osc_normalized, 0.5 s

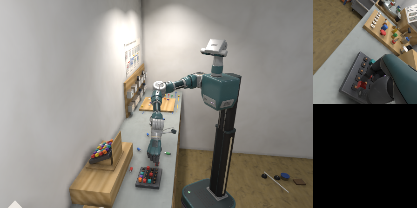R 584 185 75, -1 -1 -100, 56 83 -1, 4, tips 15 34 124, 17 61 125, 6 45 63, -11 43 55, -22 42 51. Base. Camera 1004 1093 866, -38 -84 -39, -91 42 0

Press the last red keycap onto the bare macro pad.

[0.005, 0.023, -0.047, 0.000, -0.007, 0.024, 1.00, 0.000, 0.000, 0.000, 0.000, 0.000, 0.000, 0.000, 0.000, 0.000, 0.000, 0.000, 0.000, 0.000, 0.000, 0.000, 0.000, 0.000, 0.000]
